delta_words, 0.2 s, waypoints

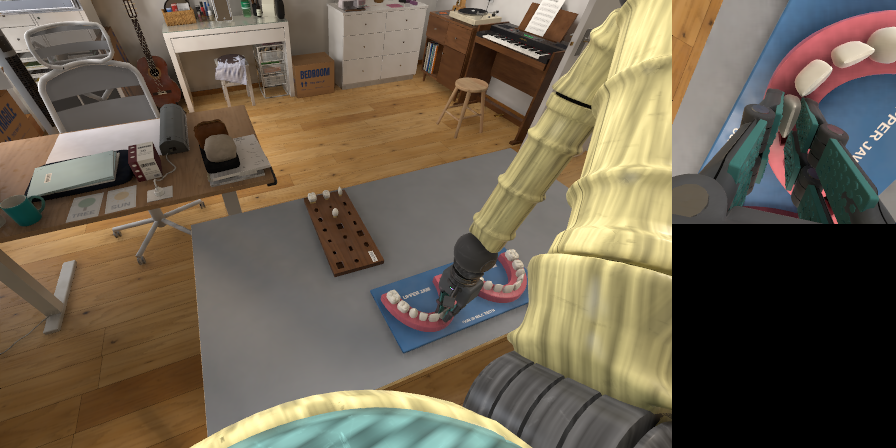R 296 751 431, -1 100 -2, -58 1 82, 13. Base. Head -30 45. Camera 811, 0 71 71, 100 0 0

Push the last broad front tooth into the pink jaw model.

R down 1 open 10 B500500500 E499500
